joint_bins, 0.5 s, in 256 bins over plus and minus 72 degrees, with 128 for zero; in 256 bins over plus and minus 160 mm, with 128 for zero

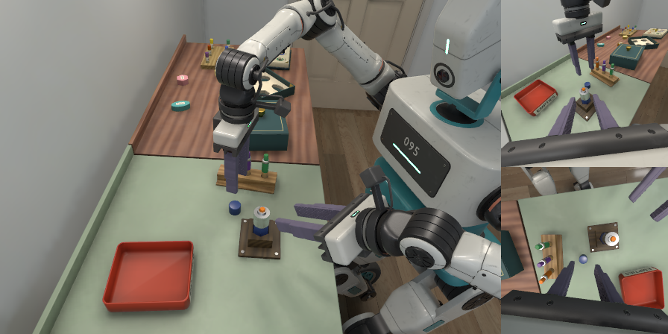R joints 133 9 -125 69 -42 86 79, 510 -76 115, 0 0 -100, 57 82 0, 49. L joints 143 61 -127 126 -55 31 -12, 442 80 143, 39 -72 -57, -88 -47 0, 42. Torso joints 206. Base. Camera 646 462 654, -22 -71 -67, -96 27 3

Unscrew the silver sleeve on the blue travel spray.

134 110 125 120 143 128 216 97 128 128 128 128 128 128 128 84 129 128 128 128
